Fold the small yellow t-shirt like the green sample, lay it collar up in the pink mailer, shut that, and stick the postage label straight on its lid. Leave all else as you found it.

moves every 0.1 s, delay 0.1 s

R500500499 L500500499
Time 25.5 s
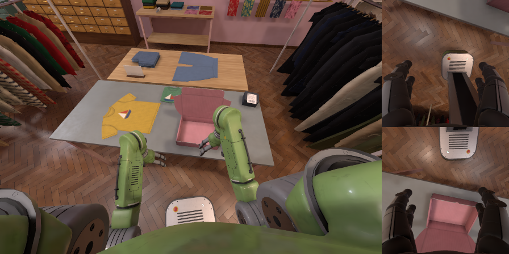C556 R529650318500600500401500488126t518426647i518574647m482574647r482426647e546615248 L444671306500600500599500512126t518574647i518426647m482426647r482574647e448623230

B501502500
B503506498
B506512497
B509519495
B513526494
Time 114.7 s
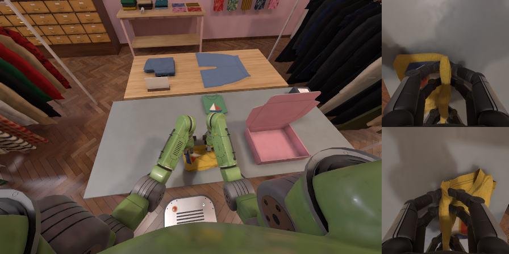C556 R527682335499600493513494401005t518489646i518510646m482510644r482491646e543635264 L494682331501600494487506599003t518508646i518489646m482492645r482511645e460630265

R501484490507501501500 L501484490507500501500
R501485490507500500500 L501485489507500501500
R501485489507500500500 L501486489507500501500i500546464
R501486489507500501500 L501486489507500501500
R501487489507500501500 L501486489506500501500
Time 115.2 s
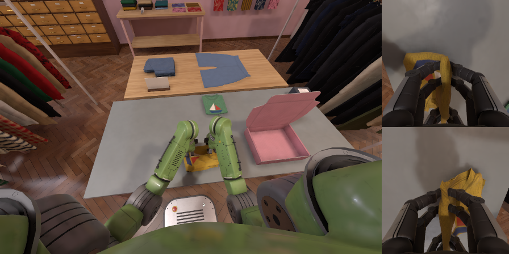C556 R528673330497600509512509401004t518489646i518509645m482510644r482491646e545635254 L495673326500600509487491599003t518508646i518489645m482492645r482511646e457631257

R501487488506500501500 L502486488506500501500m500544464
R502487488506500501500i500455464 L502486488506500501500
R502488488506500501500 L501488488505500501500
R501489489505500500500 L501490489505500500500
R501491491504501500500 L501492491504500500500
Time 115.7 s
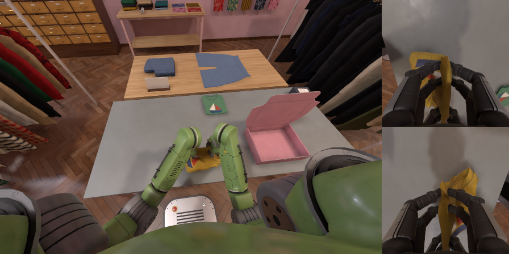C556 R529666325495598520512521403004t518489646i518509645m482510644r482490646e547635244 L496666320498598520488480597003t518509646i518490645m482493645r482511646e455631250

R500493493503500500500 L500493493503500501500
R500496495 L500496496
hold
hold
R500500500
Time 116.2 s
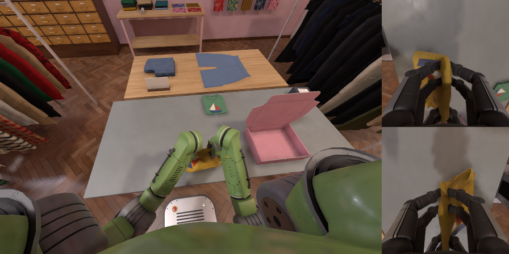C556 R529664322496597523512524404004t518489646i518509645m482510644r482490646e548635239 L496664318498597524488476596003t518509646i518490645m482493645r482511646e453631247

hold
hold
hold
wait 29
R500495499502501501500 L499494499502500500500
R499489499503501501500 L499489499
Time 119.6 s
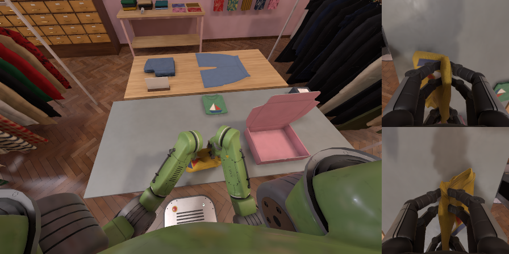C556 R529664322496597523512524404004t518489646i518509645m482510644r482490646e548635240 L496664318498597524488476596003t518509646i518490645m482493645r482511646e453631247

R499485498503500500500 L499485498503500500500
R498482498504500500500 L499482498504500501500
R497480499504500501500 L498480498504499501500
R497480499504500501500 L497480499504500501500i500545465
R497481499504500500500 L496482499504500500500
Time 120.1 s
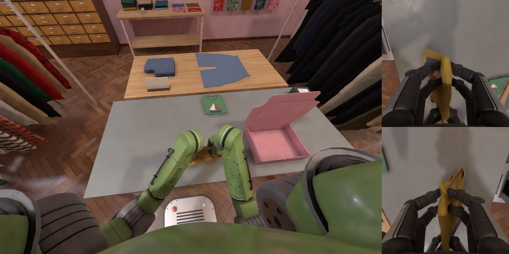C556 R528657322495596529511529405004t518489646i518509645m482510644r482490646e549633239 L496656318497596529488471595003t518509646i518490645m482493645r482511646e453629246

R496483499504500500500 L496483499504500500500
R494484500504500500500 L494484500504500501500
R492484501503500501500m500458468 L493484501503500501500
R491485503503500501500 L491485503503500501500
R489486505 L489486505
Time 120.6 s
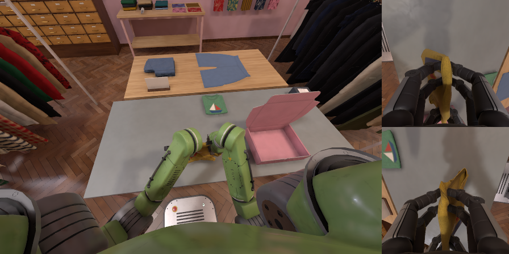C556 R525646323494593535511536407004t518488646i518509645m482509644r482490646e549631240 L493646319496593536488464593003t518509646i518490645m482493644r482511646e452626245

R487487506502500500500 L487487507502499500500
R485487508503500500500 L485487508503499500500
R483487509503500501500 L483488509503500501500
R483488510503500501500 L482489510503500501500
R483490510503500500500 L483490510503500500500
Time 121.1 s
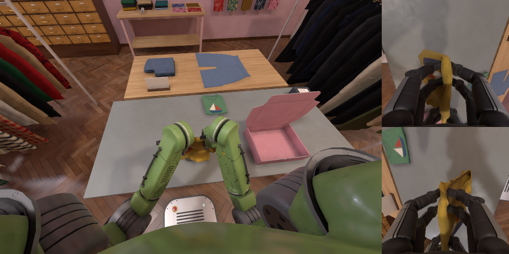C556 R519640326494592539511540409004t518488646i518508645m482509644r482490646e547629247 L486639322496592540488460591003t518509646i518490645m482493644r482511646e451624245

R483491510503500500500 L484491509503500500500
R486494508 L486493508m500543465
R489495505502500501500 L489495506502500501500
R494497503 L494497503
R498498500
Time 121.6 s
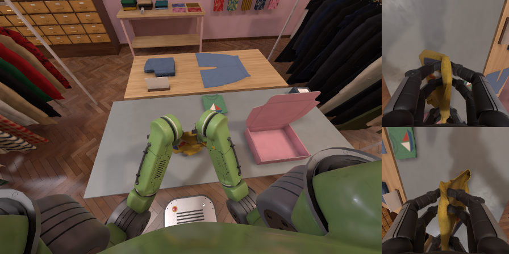C556 R511636332493590542511543410004t518488646i518508645m482509644r482490646e544628254 L478635328496590543488457589003t518509646i518490645m482493644r482511646e451623246

hold
hold
hold
hold
R501500499
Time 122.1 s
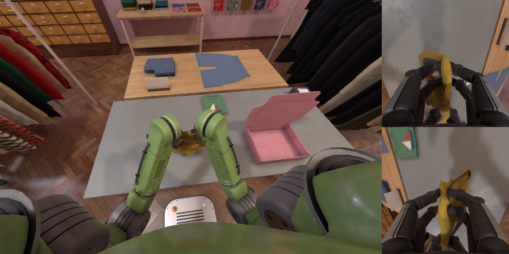C556 R509635332493590543511544411004t518488646i518508645m482509644r482490646e543628255 L477635328495590544489456589003t518509646i518490645m482493644r482511646e451623246

hold
hold
hold
hold
hold
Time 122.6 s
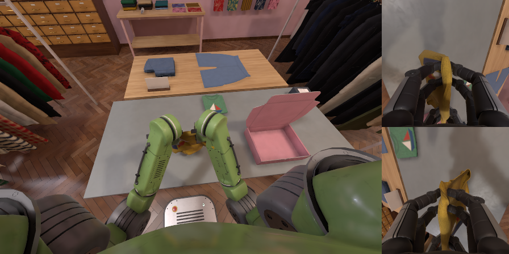C556 R510635332493590543511544411004t518488646i518508645m482509644r482490646e544629254 L477635328495590544489456589003t518509646i518490645m482493644r482511646e451623246

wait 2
R500499500
R501495500e500501501 L500495499e499493499
R501487499e501485498 L500487499e499485499
R500480498e502474496 L500480498e500479499
R500475498e501472498 L500475498e500474500
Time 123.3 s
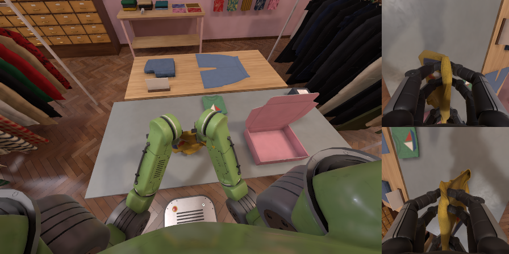C556 R510635332493590543511544411004t518488646i518508645m482509644r482490646e544630254 L477635328495590544489456589003t518509646i518490645m482493644r482511646e451624245

R500473498e500474500 L500473498e500473500
R500473499e500475501 L500474499e500475501
R500478499e500478500 L500478499e500478500
R500485500e500485500 L500485500e500484500
hold
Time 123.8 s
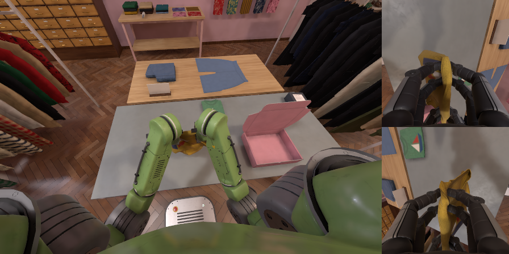C556 R510634332493590543511544411004t518488646i518508645m482509644r482490646e544628254 L477634328495590544489456589003t518509646i518490645m482493644r482511646e451623245

hold
hold
hold
hold
B500499500
B499495500
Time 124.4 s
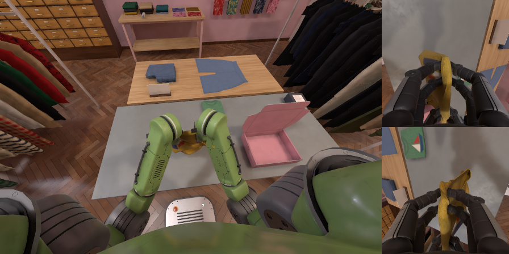C556 R510634333493590543511544411004t518488646i518508645m482509644r482490646e544627254 L477634328495590544489456589003t518509646i518490645m482493644r482511646e451622245

B498489500
L502499498500500500500 B498482500
B497475500
B496469500
B496464501
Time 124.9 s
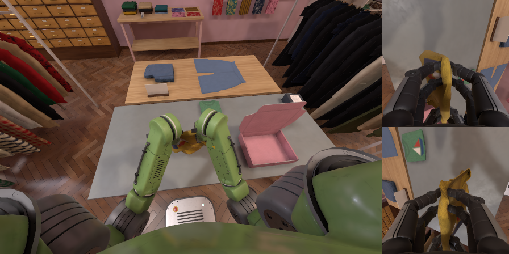C556 R511634333493590543511544411004t518488646i518508645m482509644r482490646e546627254 L478634328496590544489456589003t518509646i518490645m482493644r482511646e452622245

B496459501
B494454500
B493449500
B493445501
B494442501
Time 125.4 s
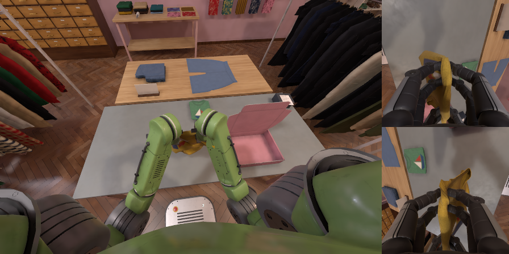C556 R510634333493590543511544411004t518488646i518508645m482509644r482490646e548627254 L477634328495590543489456589003t518509646i518490645m482493644r482511646e454622245

B493440500
B492438500
L500499500 B492436500
B492435501
B492435501
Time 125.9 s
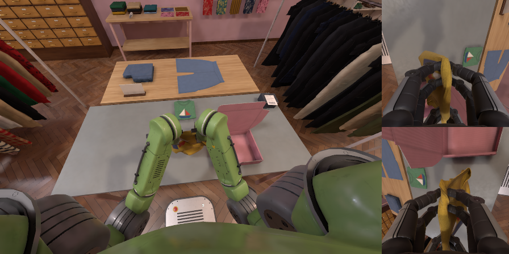C556 R510634333493590543511544411004t518488646i518508645m482509644r482490646e544627254 L477634328495590543489456589003t518509646i518490645m482493644r482511646e451622245

B492435501
B493437500
B493439500
B493442500
B493445501
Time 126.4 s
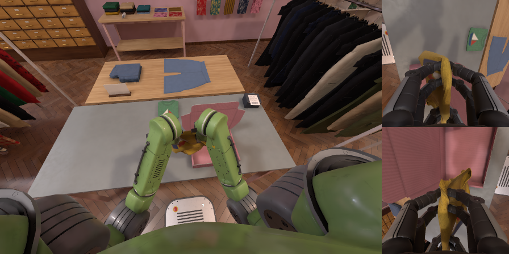C556 R510634333493590543511544411004t518488646i518508645m482509644r482490646e543627254 L477634328495590544489456589003t518509646i518490645m482493644r482511646e450622245

B494449501
B495454500
B495458500
B495463500
B496469501
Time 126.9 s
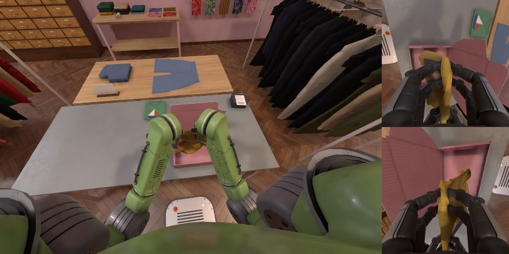C556 R509634333493590543511544411004t518488646i518508645m482509644r482490646e543627254 L477634328495590544489456589003t518509646i518490645m482493644r482511646e450622245

B497475500
B498481500
B499487500
hold
hold
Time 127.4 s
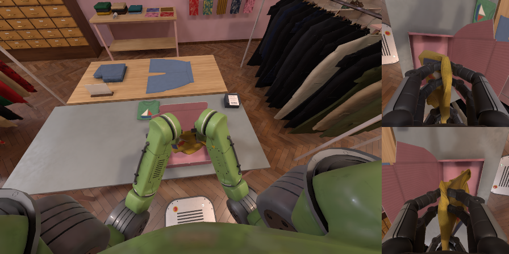C556 R509634333493590543511544411004t518488646i518508645m482509644r482490646e543627254 L476634328495590544489456589003t518509646i518490645m482493644r482511646e449622245

hold
hold
hold
hold
hold
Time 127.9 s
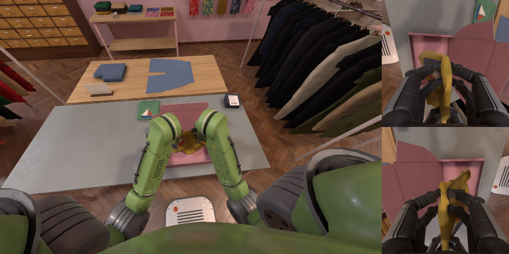C556 R510634333493590543511544411004t518488646i518508645m482509644r482490646e545627254 L477634328495590543489456589003t518509646i518490645m482493644r482511646e451622245

hold
hold
hold
hold
hold
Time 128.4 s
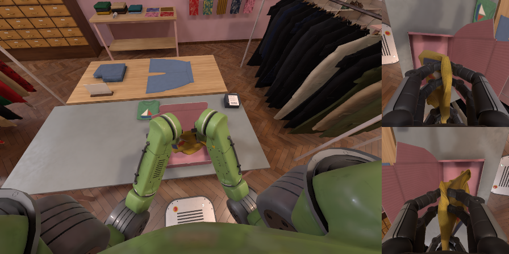C556 R510634333493590543511544411004t518488646i518508645m482509644r482490646e544627254 L477634328495590544489456589003t518509646i518490645m482493644r482511646e450622245

hold
hold
R499500502 L499501502
R497502506501500500500 L497502506501500500500
R496504510 L495504510
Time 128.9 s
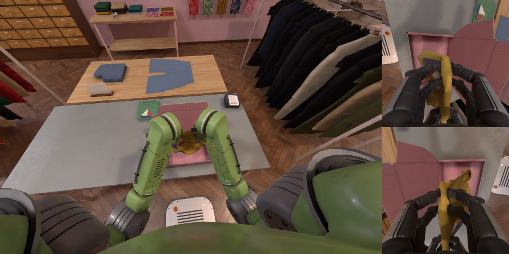C556 R509635334493590543511544411004t518488646i518508645m482509644r482490646e543627255 L477634329495590544489456589003t518509646i518490645m482493644r482511646e451622246

R495505512502500500500 L495505512501500500500
R495505513 L495506513502500500500
R495506513502501501500 L494507513502500500500
R496507512502501501500 L494507512502500500500
R496507511 L495508512502500500500
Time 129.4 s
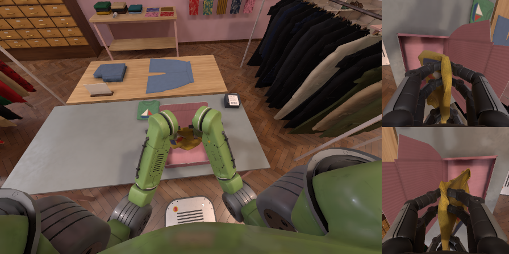C556 R507638340493589545510546412004t518488646i518508645m482509644r482490646e541629259 L474637336495589545489454588003t518509646i518490645m482493644r482511646e452624249

R496508511502500500500 L496508511502500500500
R496508511503500500500 L496509511502500500500
R497509510 L497509510502500500500
R498509510502501501500 L497509509502500500500
R498510509502501501500 L497510509502500500500
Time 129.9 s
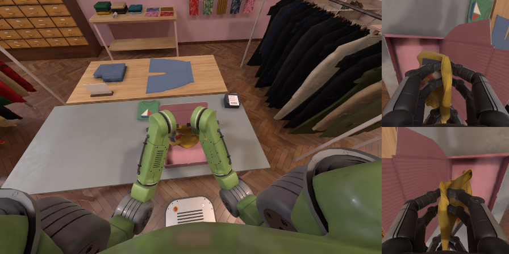C556 R505643347493588547510548413004t518488646i518508645m482509644r482490646e540632262 L472643343495588548489452587003t518509646i518490645m482493644r482511646e452627251

R498510508502500500500 L498511509502501500500
R499511508502500500500 L498511509502500500500
R499512508502500501500 L498512508502500500500
R499513508502500501500 L499513508502500500500
R499514508502500500500 L499515508502500500500
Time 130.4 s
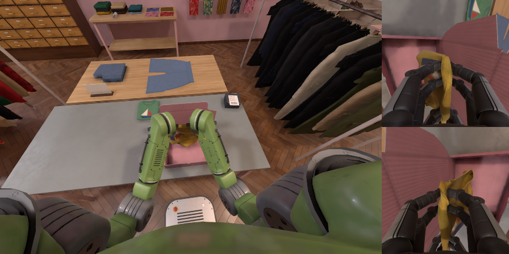C556 R504649352492586550509550414004t518488646i518508645m482509644r482490646e539635263 L471649348496587550489450586003t518509646i518490645m482493644r482511646e452630252

R499515507502500500500 L499515507502500500500
R499514506 L499514505502500500500
R500513503502501500500 L499513503
R500512500 L500512500
R501510496 L501510495
